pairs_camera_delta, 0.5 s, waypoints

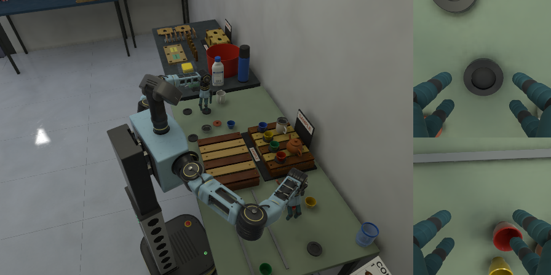R 362 318 1296, 4 71 70, -22 -68 70, 69, tips 19 -43 131, 19 42 131, -19 42 131, -19 -42 131. L -4 -213 1912, 5 71 70, 30 -68 67, 68, tips 19 42 131, 19 -42 131, -19 -42 131, -19 42 131. Base. Camera 2072, -4 -72 -70

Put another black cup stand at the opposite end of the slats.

R: position x=+91 y=+116 z=-87 rotation rx=-0.5 ry=+0.3 rz=-0.1 grip=+1 thumb thumb_x=+0 thumb_y=+0 thumb_z=-1 index index_x=+0 index_y=+0 index_z=+0 ring ring_x=+0 ring_y=+0 ring_z=+0 | L: position x=+0 y=+0 z=-1 grip=+1 thumb thumb_x=+0 thumb_y=+0 thumb_z=+0 index index_x=+0 index_y=+0 index_z=+0 middle middle_x=+0 middle_y=+0 middle_z=+0 ring ring_x=+0 ring_y=+0 ring_z=+0 | base forward=+0 left=+0 turn_left=+0.0
